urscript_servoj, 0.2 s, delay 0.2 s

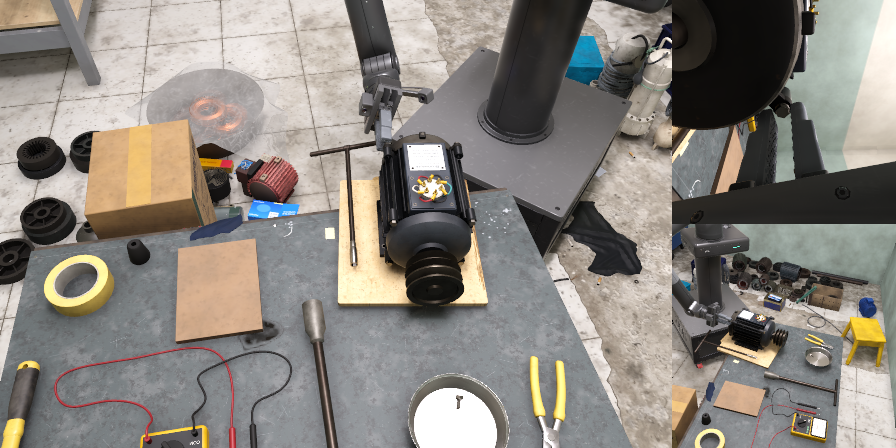R joints 61 94 18 104 -91 -71 60, 511 -97 158, 82 57 0, -13 19 97, 14. Camera 1180 293 871, -50 -38 -78, -59 81 -1
servoj([1.0602, 1.6426, 0.3100, 1.8134, -1.5920, -1.2383, 1.0419])
rq_move(222)

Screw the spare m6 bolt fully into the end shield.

servoj([1.0755, 1.6449, 0.3218, 1.8176, -1.6064, -1.2260, 0.5309])
rq_move(220)
